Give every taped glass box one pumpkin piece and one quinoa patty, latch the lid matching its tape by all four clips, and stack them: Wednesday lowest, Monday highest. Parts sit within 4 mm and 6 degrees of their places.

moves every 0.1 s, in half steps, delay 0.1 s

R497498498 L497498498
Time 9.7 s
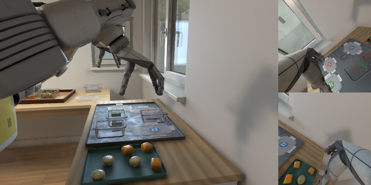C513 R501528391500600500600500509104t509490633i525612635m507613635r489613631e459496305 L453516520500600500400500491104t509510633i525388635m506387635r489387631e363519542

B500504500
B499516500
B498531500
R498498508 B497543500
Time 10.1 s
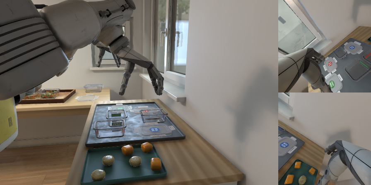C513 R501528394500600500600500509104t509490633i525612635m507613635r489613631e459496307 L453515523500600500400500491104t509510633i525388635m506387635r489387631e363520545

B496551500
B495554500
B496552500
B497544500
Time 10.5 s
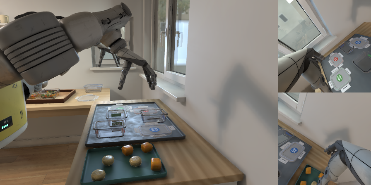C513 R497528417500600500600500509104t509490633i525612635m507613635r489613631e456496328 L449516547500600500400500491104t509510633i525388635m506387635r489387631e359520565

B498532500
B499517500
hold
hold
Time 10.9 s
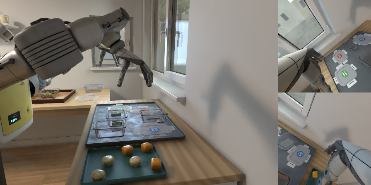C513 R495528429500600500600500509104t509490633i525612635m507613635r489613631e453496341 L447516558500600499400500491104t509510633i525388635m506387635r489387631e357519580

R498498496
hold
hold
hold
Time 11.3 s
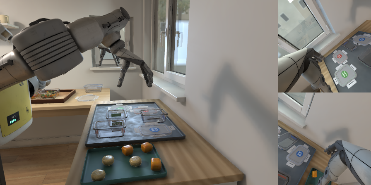C513 R495528428500600500600500509104t509490633i525612635m507613635r489613631e453496342 L447516558500600500400500491104t509510633i525388635m506387635r489387631e357520579

hold
hold
hold
hold
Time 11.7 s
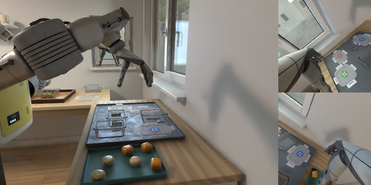C513 R495528428500600500600500509104t509490633i525612635m507613635r489613631e453496342 L447515557500600500400500491104t509510633i525388635m506387635r489387631e357519579

Rt501505501i500504499m500501500
Rt504527505i501516493m500510499r500504499
Rt511565500i503531482m499525495r498513496
Rt517592479i504536474m499537487r495532484
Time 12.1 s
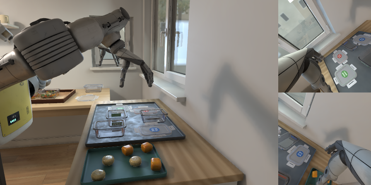C513 R495528428500600500600500509091t513520638i526630627m506625634r488619630e453496342 L447516557500600500400500491104t509510633i525388635m506387635r489387631e357520579

Rt517582465i503524479m498538478r494531482
Rt511548470i501510490m499520486r495526480
Ri500504495m499510491r497510491
Rt502506494m500502498r499503497
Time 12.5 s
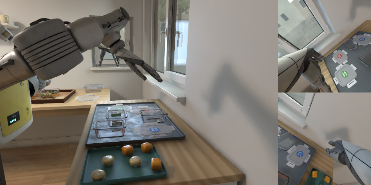C513 R495528428500600500600500509040t529600605i529651610m505661615r482654608e453496342 L447516557500600500400500491104t509510633i525388635m506387635r489387631e357520579

Rt500500498i501494505m500470519r500486511
Rt499493500i503481515m500410515r504436522
Rt498486499i503480515m501388470r507395491
Ri502478512m501423438r507411446
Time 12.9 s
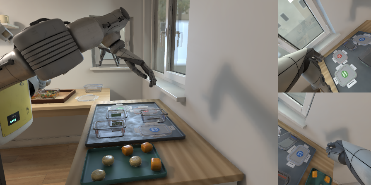C513 R495528428500600500600500509000t529596603i531631626m505568625r486582628e453496342 L447516557500600500400500491104t509510633i525388635m506387635r489387631e357520579

Rt498490500i500488505m501474449r504458436
Rt499496499i500495501r501494464
Rt500498499
Ri501503498r500500497
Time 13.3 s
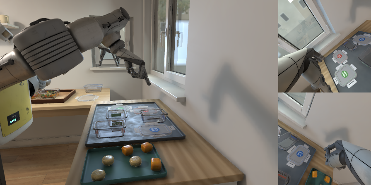C513 R495528428500600500600500509000t527586603i530615634m506542576r489540565e453496342 L447516557500600500400500491104t509510633i525388635m506387635r489387631e357520579

Rt500500499i501503498m500500497
R493500500505500503500
R485504505512502507500t500500499e501508494
R478506510519504512500e500510488
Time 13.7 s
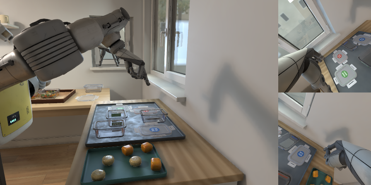C513 R494529429497600504600502508000t527585603i531614634m505543575r489540563e453496341 L447516557500600500400500491104t509510633i525388635m506387635r489387631e357520579

R469506516527504517500m500500497e499512483
R461506521535506524500e497516475
R452502524542510531500e497522470
R444494526550514538500m501500497e495522466
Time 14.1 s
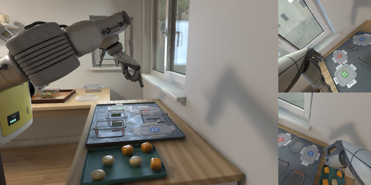C513 R486530435482594528598517505000t527585603i531614634m505543574r489540563e453499336 L447516557500600500400500491104t509510633i525388635m506387635r489387631e357520579

R436484528556518546500e492526460
R432470526560524556500e491532454
R433454522562528567500m500500497e487530452
R438436516564532575500e483532447
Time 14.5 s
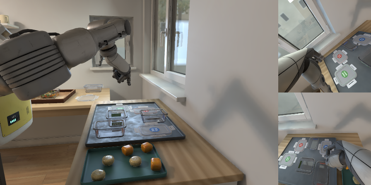C513 R471523443459562567585552504000t527585603i531614634m506543573r489540563e450504326 L447516557500600500400500491104t509510633i525388635m506387635r489387631e357520579

R449422506566538588500e480534445
R465408495566542599500e476536443
R487400480564546610500m500500497e473538441
R510398464561548618500e468540438
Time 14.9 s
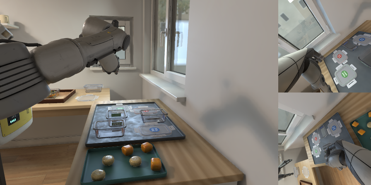C513 R464504445462503592545588515000t527585603i531614634m506543571r489540563e446508317 L447516557500600500400500491104t509510633i525388635m506387635r489387631e357520579

R537406448561548627500e462536439
R565420429560548635500e458534442
R591440410561552638500e454534441
R604462392561558627500e446528439
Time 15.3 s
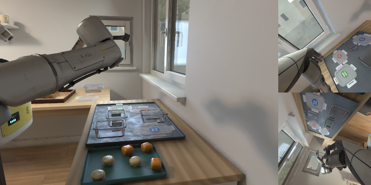C513 R476484432522453585470580552000t527585603i531614634m505543570r489540563e438514304 L447516557500600500400500491104t509510633i525388635m506387635r489387631e357520579

R602480380556564600500e441516443
R598488372550568575500
R601494363549570570500e452498463
R612508353556570581500e467494477
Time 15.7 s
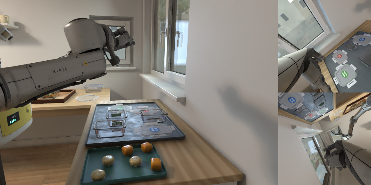C513 R501480405584465541466525591000t527585603i531614634m505543570r489540563e426516292 L447515557500600500400500491104t509510633i525388635m506387635r489387631e357520579

R611534354562566590500e485498491
R595552366564560591500e495498497
R572570380560554589500e497496498
R543578395556550584500e499492502
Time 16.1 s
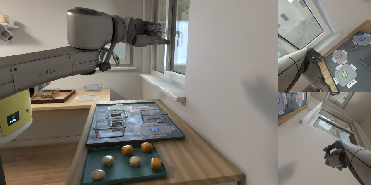C513 R525493371595529492518469594000t527585603i531614634m505543570r489540563e420514289 L448516557500600500400500491104t509510633i525388635m506387635r489387631e357520579

R520586411551548581500e501492503
R498586426547546576500e501492503
R482580442540542572500e502492504
R469572455535536566500e504492505
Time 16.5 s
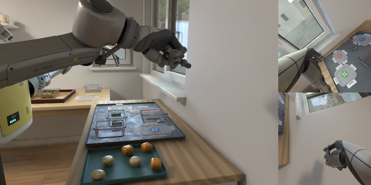C513 R525514355559579485565464567000t527585603i531614634m505543570r489540563e419512288 L447516557500600500400500491104t509510633i525388635m506387635r489387631e357520579

R462564467529532560500e502496501
R456554475523528554500
R457542483518522547500
R460532489515518540500
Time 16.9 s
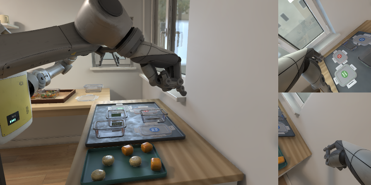C513 R515527350521598494587484546000t527585603i531614634m505543570r489540563e418511288 L447516557500600500400500491104t509510633i525388635m506387635r489387631e357520579

R465524492512514533500
R471516494508510526500
R479508496504506517500
R487504499502504508500
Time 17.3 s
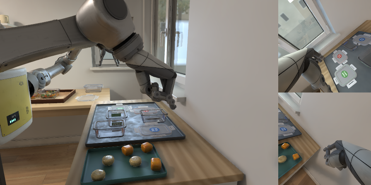C513 R508531349501600499592499539000t527585603i531614634m505543570r489540563e418510288 L447516557500600500400500491104t509510633i525388635m506387635r489387631e357520579

hold
hold
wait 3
R497496498
hold
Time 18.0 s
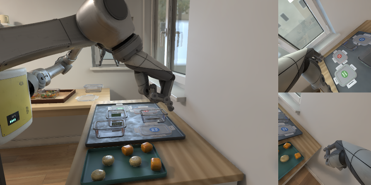C513 R508531349500600500593500538000t527585603i531614634m505543570r489540563e418510288 L447516557500600500400500491104t509510633i525388635m506387635r489387631e357520579

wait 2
Li499500500m500502500
Li497500500m499521498r499511501
Li494500500m499547484r499545493
Li493500500m500557458r500563468
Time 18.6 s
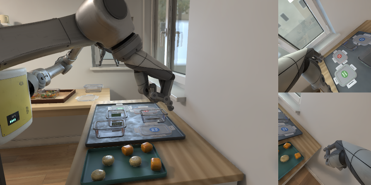C513 R508531349500600500593500538000t527585603i531614634m505543570r489540563e417510288 L447516557500600500400500491099t509510633i523388635m506403634r488395632e357520579

Lm501539455r501551444
Lm501516469r502522452
Lr501504475
Lm500501493r500500492
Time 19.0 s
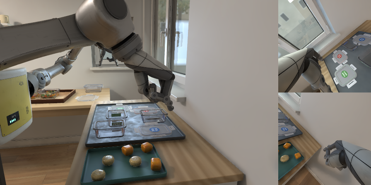C513 R508531349500600500593500538000t527585603i531614634m505543570r489540563e417510288 L447515557500600500400500491073t509510633i517389635m506453586r489457576e357520579

Lt500498501i499501500
L500502488t501494501i500504501
L505508473500504500500t502491500i500506500
L512518446500506500500t502490500i500507499
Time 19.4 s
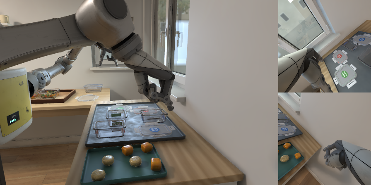C513 R508531349500600500593500538000t527585603i531614634m505543570r489540563e417510288 L448516556500600500400500492066t509507634i516395636m506453581r489457571e357519579

R498500499502500501500 L522526419500508500500t501494499i500507499
L524530411501510498500t501495499i500508499
L521528419499510497500t501493500e499446486
L518528424497508498500t501495500i500506500e539500498
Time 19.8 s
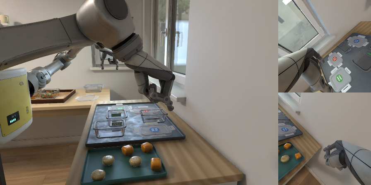C513 R508531349500600500593500538000t527585603i531614634m505543570r489540563e418510288 L453522540499600501400499498051t511496634i517405635m506453581r489457571e356507577

L521528419497510498500t501495500i500505500e585550507
L529534407498512499500t501495500e611562503
L530536401500512500500t500498500i500503500m500500499e616554491
R497498498 L527534399500510500500t500491500i500510500m500500498r500500498e615550481
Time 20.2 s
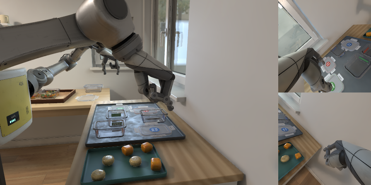C513 R508531349500600500593500538000t527585603i531614634m505543570r489540563e418510288 L458529522500600500400500505041t512489634i517410635m506453581r489457571e376518577

L524532400498510499500t500499500i500500501m501500500r501500500
L526534401498512499500i500497500
L528536402498512499500m500500501r500500501
L528536402498512499500t500501500
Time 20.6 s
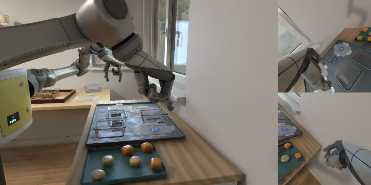C513 R507531349500600500593500538000t527585603i531614634m505543570r489540563e417510288 L465537500499600500401499513039t512488634i516411635m507453580r490457571e399526570

L526536404500512500500
L526536404500512500500
L526534404498510499500
L526534404498510499500
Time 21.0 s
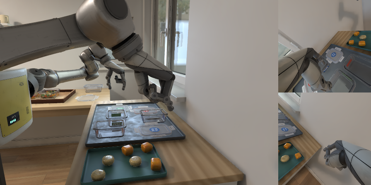C513 R508531349500600500593500538000t527585603i531614634m505543570r489540563e417510288 L471545479499600501402499522040t512488634i516411635m507453580r489457571e418533558

L526536404499512497500
L526536404499512497500
L526534404498510499500
L528534405498510499500
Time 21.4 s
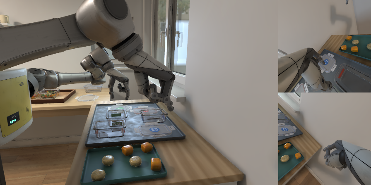C513 R508531349500600500593500538000t527585603i531614634m505543570r489540563e417510288 L477553458499600501405499530040t512488634i516410635m507453580r489457571e433538542

L528536405498512499500
L528536405498512499500
L528536405498510499500
L528536405498510499500
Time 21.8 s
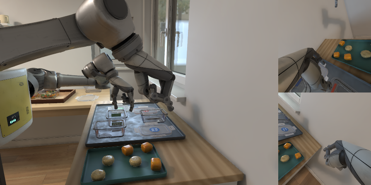C513 R508531349500600500593500538000t527585603i531614634m505543570r489540563e417510288 L484561436499600501407499538040t512488634i516410635m507453580r489457571e443543525

L527536406498512499500
L527536406498512496500
L529534407498510496500
L530534406498510499500
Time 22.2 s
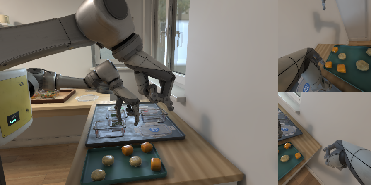C513 R508531349500600500593500538000t527585603i531614634m505543570r489540563e417510288 L490569415500600501411499545040t512488634i516410635m507453580r489457571e449547507

L530534406498510499500
L529534410497510498500
L521526431497508498500
L514518455497506498500e502502462
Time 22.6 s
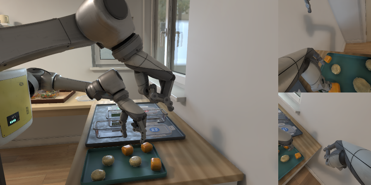C513 R508531348500600500593500538000t527585603i531614634m505543570r489540563e417510288 L496576395499600501415499552040t512488634i516410635m507453580r489457571e451549490

L508506479e502496482
L505500496e500502493
L501498503
L498498503500500500500
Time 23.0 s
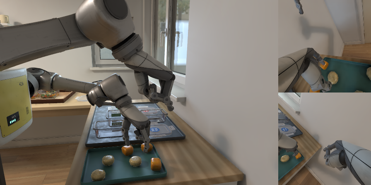C513 R508531349500600500593500538000t527585603i531614634m505543570r489540563e417510288 L497578390500600500416500554040t512488634i516410635m507453580r489457571e452548488

L498498503
L499498502
hold
Le505470508
Le508434517
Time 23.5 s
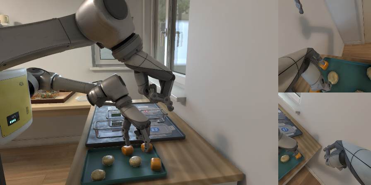C513 R508531349500600500593500538000t527585603i531614634m505543570r489540563e417510288 L498578390500600500416500554040t512488634i516410635m507453580r489457571e452546488

Le508416514
Le505414510
Le501420506
Le499446502
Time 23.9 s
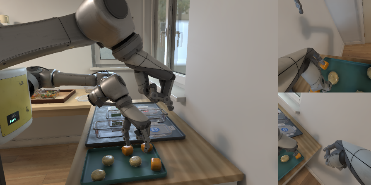C513 R507532349500600500593500538000t527585603i531614634m505543570r489540563e417510288 L497579390500600501416500554040t512488634i516410635m507453580r489457571e453528491

hold
hold
hold
hold
